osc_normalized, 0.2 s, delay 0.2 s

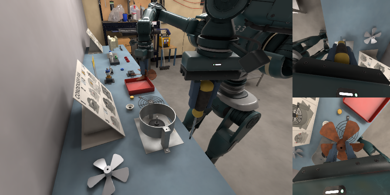R 424 -161 225, 1 0 -100, -72 -70 -1, 26. L 411 270 312, 0 0 -100, 96 -28 0, 29. Base. Camera 620 484 508, -25 -79 -56, -95 31 0

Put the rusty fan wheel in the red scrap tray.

[-0.036, -0.338, -0.085, 0.000, 0.000, 0.000, 1.00, 0.000, 0.000, 0.000, 0.000, 0.000, 0.000, 1.00, 0.000, 0.000, 0.000]
